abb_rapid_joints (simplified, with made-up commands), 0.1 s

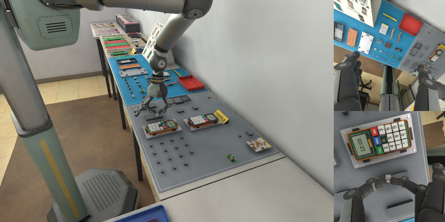R joints 87 39 -130 114 -63 -10 12, 341 -263 34, -19 -14 -97, -86 50 9, 6, tips 0 -15 129, 23 95 135, 0 9 130, -23 96 135. L joints 130 4 -125 74 -72 46 -115, 595 51 429, 0 0 -100, 0 -100 0, 126, tips 0 76 145, 23 -74 147, 0 -74 147, -23 -74 147. Torso joints 883. Base. Camera -113 -866 557, 54 63 -56, 76 -65 0
T_ROB_R: MoveAbsJ [87.2,38.8,-130.2,113.8,-63.0,-10.3,12.2], v10, fine, tool0;
T_ROB_R: g_MoveTo 6.1;
T_ROB_R: Set_thumb [0.0,-15.1,129.1];
T_ROB_R: Set_index [23.0,95.2,135.1];
T_ROB_R: Set_middle [0.0,8.7,130.4];
T_ROB_R: Set_ring [-23.0,95.6,135.2];
T_ROB_L: MoveAbsJ [129.9,4.1,-125.0,74.3,-71.9,46.4,-114.9], v10, fine, tool0;
T_ROB_L: g_MoveTo 126.1;
T_ROB_L: Set_thumb [0.0,75.7,144.9];
T_ROB_L: Set_index [23.0,-74.0,146.6];
T_ROB_L: Set_middle [0.0,-74.0,146.6];
T_ROB_L: Set_ring [-23.0,-74.0,146.6];
Set_torso [882.6];
Set_base [0.0,0.0,0.0];

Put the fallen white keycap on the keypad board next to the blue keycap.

T_ROB_R: MoveAbsJ [86.2,53.7,-129.7,120.7,-50.7,-17.3,5.9], v600, fine, tool0;
T_ROB_R: g_MoveTo 2.4;
T_ROB_R: Set_thumb [0.0,-13.9,128.0];
T_ROB_R: Set_index [23.0,95.6,134.6];
T_ROB_R: Set_middle [0.0,6.7,129.2];
T_ROB_R: Set_ring [-23.0,98.6,132.7];
T_ROB_L: MoveAbsJ [130.0,4.1,-125.0,74.2,-71.9,46.4,-115.0], v10, fine, tool0;
Set_base [-0.1,0.1,0.0];
